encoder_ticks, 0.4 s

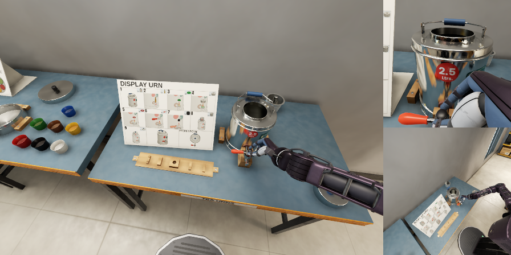R joints 55 63 -90 109 13 -28 116, 491 -165 123, 15 59 -80, 97 -24 0, 8, tips 13 22 105, 13 49 106, 6 37 56, -8 35 51, -18 34 46. Torso joints 761. Base. Camera 126 9 676, 62 10 -78, 15 -99 0
2671,2762,1019,3293,2195,1726,3369,8,13,22,105,13,49,106,6,37,56,-8,35,51,-18,34,46,761,0,0,2048

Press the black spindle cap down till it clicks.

2692,2774,1014,3316,2223,1713,3354,12,13,22,104,13,56,105,6,36,61,-8,35,53,-18,33,48,761,0,0,2048
